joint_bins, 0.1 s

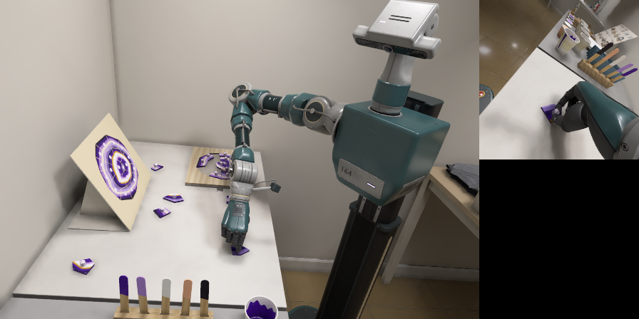R joints 21 83 -64 135 40 -31 19, 313 -176 823, -1 0 -100, 67 74 0, 0, tips 15 36 124, 16 59 125, 6 44 70, -9 40 62, -21 39 56. Torso joints 710. Base. Camera 805 391 1512, -55 -69 -47, -81 58 10

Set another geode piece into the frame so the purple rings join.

128 128 128 128 128 128 128 0 128 128 128 128 128 128 128 128 127 128 128 127 128 128 128 128 128 128 128
